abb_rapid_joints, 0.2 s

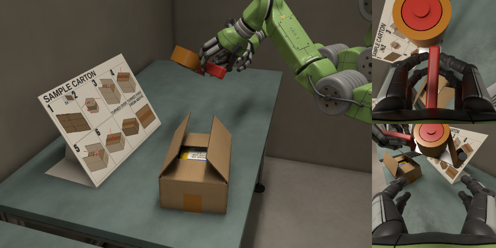R joints 50 -9 73 43 119 -131 62, 520 -365 242, 62 69 -37, 75 -67 0, 108, tips 18 -62 146, 18 62 147, -18 63 146, -18 -62 147. L joints -45 9 66 54 17 -116 99, 563 -161 285, 63 -12 -77, -73 -44 -53, 15, tips 18 15 145, 18 -16 145, -18 -16 145, -18 15 145. Torso joints 660. Base. Camera 452 887 651, 15 -87 -47, -99 -17 -1
T_ROB_R: MoveAbsJ [50.2,-9.1,73.5,43.4,119.0,-131.4,61.7], vmax, fine, tool0;
T_ROB_R: g_MoveTo 108.3;
T_ROB_R: Set_thumb [18.4,-62.3,146.4];
T_ROB_R: Set_index [18.4,62.0,146.8];
T_ROB_R: Set_middle [-18.4,62.8,146.4];
T_ROB_R: Set_ring [-18.4,-62.0,146.8];
T_ROB_L: MoveAbsJ [-45.4,9.5,66.0,54.0,17.0,-115.8,99.1], vmax, fine, tool0;
T_ROB_L: g_MoveTo 15.2;
T_ROB_L: Set_thumb [18.3,15.5,144.7];
T_ROB_L: Set_index [18.4,-15.8,145.4];
T_ROB_L: Set_middle [-18.4,-16.0,145.1];
T_ROB_L: Set_ring [-18.4,15.0,144.5];
Set_torso [659.5];
Set_base [0.0,0.0,0.0];

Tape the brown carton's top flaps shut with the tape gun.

T_ROB_R: MoveAbsJ [48.8,-10.8,74.1,44.9,118.1,-130.2,61.5], vmax, fine, tool0;
T_ROB_R: Set_thumb [18.4,-62.4,146.4];
T_ROB_R: Set_index [18.4,62.0,146.6];
T_ROB_R: Set_middle [-18.4,63.7,147.1];
T_ROB_R: Set_ring [-18.4,-62.3,146.7];
T_ROB_L: MoveAbsJ [-43.4,7.4,68.8,59.2,15.3,-116.7,83.4], vmax, fine, tool0;
T_ROB_L: g_MoveTo 0.2;
T_ROB_L: Set_thumb [18.4,-10.3,129.7];
T_ROB_L: Set_index [18.4,22.3,121.2];
T_ROB_L: Set_middle [-18.4,23.5,120.0];
T_ROB_L: Set_ring [-18.4,-22.6,121.1];
